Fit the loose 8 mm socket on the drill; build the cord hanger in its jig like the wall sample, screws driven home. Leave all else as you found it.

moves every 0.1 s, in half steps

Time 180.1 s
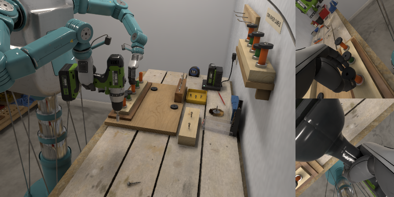C527 R452601480509568573491574433000t514558609i521544588m505537578e396568416 L484633567500600499511501599037t515479625i522427626m504427625e458556649

Lt500506500i500494500m500494500
Lt500507500i500494500
hold
hold
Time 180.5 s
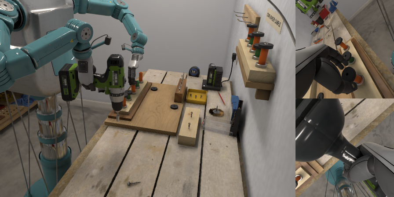C527 R452601480509568573491574433000t514558609i521544588m505537578e396568416 L484633567500600499511501599049t515485625i522421626m504421625e458556649

hold
hold
L500498500500498500500
L505488497500494500500
L516480493500486500500
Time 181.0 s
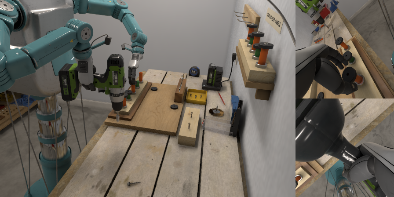C527 R452601480509568573491574433000t514558609i521544588m505537578e396568416 L484633567500600499509501600050t515486625i522421626m504421625e459555649

L542484483500476500500
L570494472500466500500e528492466
L590508463500458500500e538498448
L598516459501454498500e540502439
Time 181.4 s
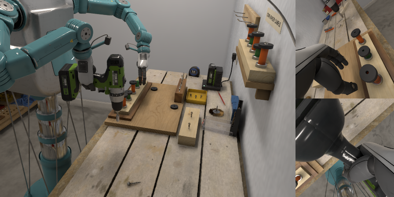C527 R452601480509568573491574433000t514558609i521544588m505537578e396568416 L498631561500600499486501599050t515486625i522421626m504421625e464554642

L601520459501452498500e537506432
L601520459500452497500e536508428
L601520459498452499500e533510419
L601522459500452500500
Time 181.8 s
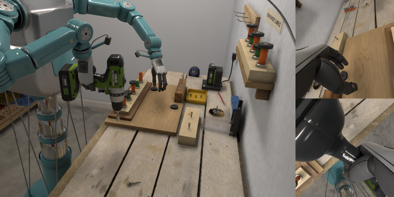C527 R452601480509568573491574433000t514558609i521544588m505537578e396568416 L516635553500600500457500590050t515486625i522421626m504421625e471556627

L594522461501456498500
L581526468501460498500
L556526479500470497500
L530528489500480497500
